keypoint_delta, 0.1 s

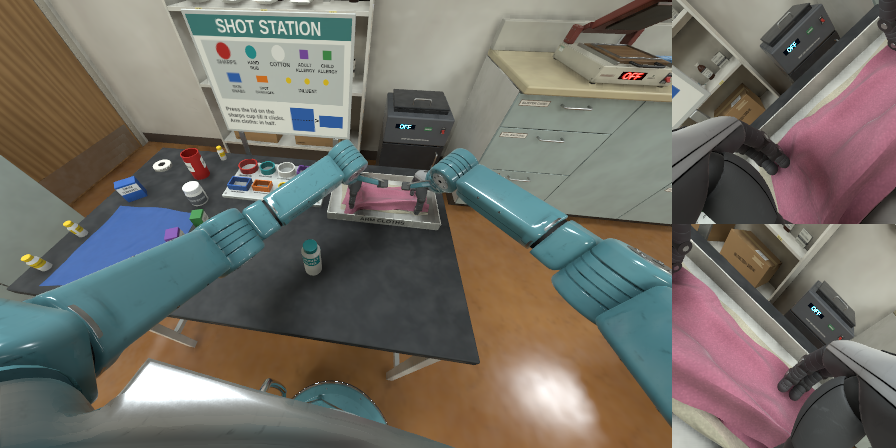R 240 483 476, 0 100 0, 14 0 99, 64, tips 15 8 124, 21 86 125, 4 89 125. L 52 483 503, 0 100 0, -13 0 -99, 68, tips 15 -6 124, 21 -87 125, 4 -91 125. Base. Camera 506, 0 78 63, 100 0 0

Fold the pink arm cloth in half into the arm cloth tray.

R501501503499500491501500509t500495500i500504500m500507500 L500501503499500493501500507t500503500i500496500m501494500 B500500500
